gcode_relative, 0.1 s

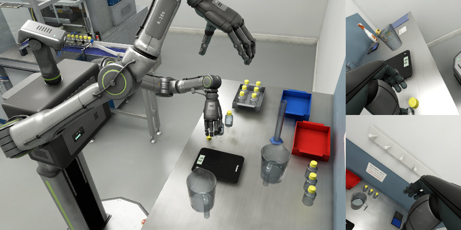R 707 68 682, 0 0 -100, 100 0 0, 114, tips 18 -13 147, 25 124 148, 5 125 149, -15 125 145, -33 123 122. L 548 400 65, 0 0 -100, -31 95 0, 46, tips 18 -24 148, 25 -87 149, 5 -88 149, -15 -89 145, -33 -91 130. Camera 896 -684 1073, -35 70 -62, 92 39 -8

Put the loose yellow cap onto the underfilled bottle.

T2 G91 G1 X0.2 Y0.0 Z-2.2 A0.0 B0.0 C0.0 S46.4
T2 M100 (ring) 0.0 1.1 0.0
